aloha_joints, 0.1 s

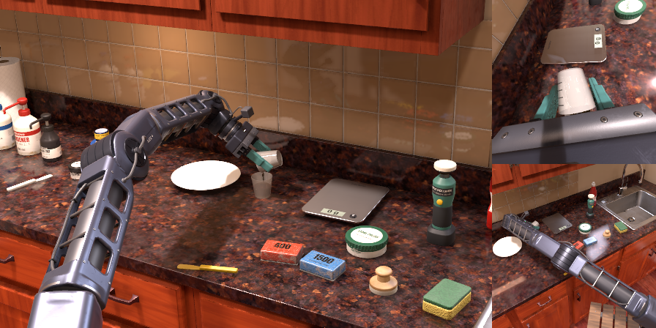R joints -75 68 -33 38 -21 79 95, 718 746 104, 68 -38 -63, -49 -87 0, 53. Camera 239 -1121 947, 20 89 -40, 97 -24 -5
[-1.307, 1.192, -0.581, 0.665, -0.360, 1.373, 1.657, 0.48]

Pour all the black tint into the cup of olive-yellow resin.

[-1.379, 1.218, -0.675, 0.722, -0.470, 1.326, 1.705, 0.46]
